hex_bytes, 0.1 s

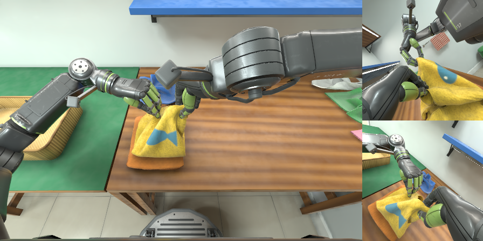R 1 296 259, -19 98 -6, -34 0 94, 1, tips 15 42 122, 16 59 125, 4 58 125, -12 53 122, -27 54 109. L -79 357 311, 56 82 -14, -79 58 20, 0, tips 15 -45 125, 23 -55 127, 5 -44 124, -12 -47 122, -27 -49 109. Base. Head 0 52. Camera 488, 0 78 62, 100 0 0

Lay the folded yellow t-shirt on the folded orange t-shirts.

80A805801800800800FFF80080080080080080080080080080080080080080080082381B7B97BD7D67C0FFF800800800800800800800800800800800800800800800800800800800800
